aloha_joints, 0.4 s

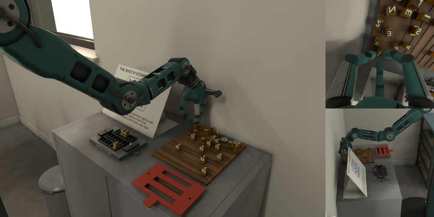R joints -15 42 61 -11 -59 -166, 666 140 963, 7 0 -100, -100 -5 -7, 23, tips 0 -20 153, 17 10 152, -16 10 152. Torso joints 763. Base. Camera 89 -520 1426, 49 76 -43, 84 -54 0
[-0.269, 0.727, 1.063, -0.184, -1.037, -2.891, 0.15, 0.000, -0.020, 0.153, 0.017, 0.010, 0.152, -0.016, 0.010, 0.152, 0.763, 0.000, 0.000, 0.000]

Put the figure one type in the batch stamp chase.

[-0.270, 0.722, 1.029, -0.186, -0.988, -2.878, 0.16, 0.000, -0.020, 0.152, 0.017, 0.010, 0.152, -0.017, 0.009, 0.152, 0.763, 0.000, 0.000, 0.000]
